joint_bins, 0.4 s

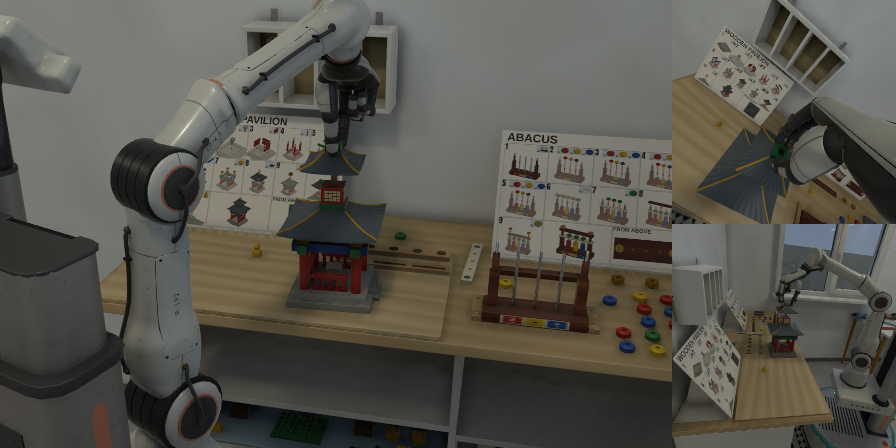R joints 11 -5 75 -6 92 -59, 558 10 333, 3 3 -100, 92 39 4, 25, tips 22 45 177, 34 90 179, 9 91 178, -15 61 80, -31 59 72. Torso joints 185. Base. Camera -636 -694 751, 79 46 -39, 51 -86 1

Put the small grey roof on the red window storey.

128 123 142 133 117 129 19 128 128 128 128 128 128 128 128 128 128 128 128 128 128 128 128 128 128 128
